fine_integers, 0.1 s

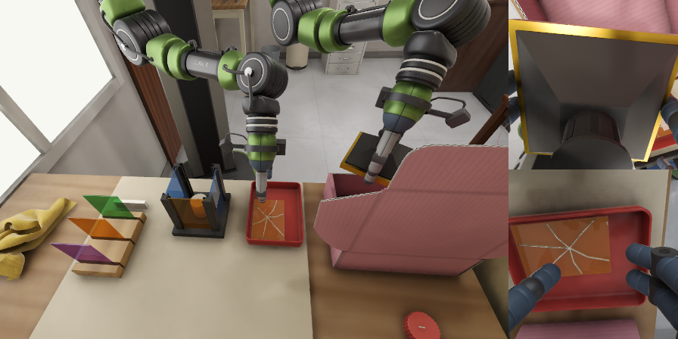R 593 110 101, 1 0 -100, -94 34 -1, 52, tips 0 -35 145, 12 34 147, -12 34 147. L 670 326 200, -1 0 -100, 64 -77 0, 107, tips 0 62 146, 12 -63 147, -12 -63 147. Base. Camera 936 15 547, -66 15 -74, 26 96 -4
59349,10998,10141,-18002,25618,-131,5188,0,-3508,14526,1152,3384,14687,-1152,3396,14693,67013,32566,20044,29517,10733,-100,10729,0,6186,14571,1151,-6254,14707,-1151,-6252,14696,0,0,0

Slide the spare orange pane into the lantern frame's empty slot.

59254,8291,15451,-18083,25645,-66,5279,0,-3550,14457,1151,3409,14692,-1151,3416,14698,67005,32542,20155,29520,10734,-93,9240,0,4309,14822,1151,-4579,14890,-1151,-4569,14879,-5,14,-1
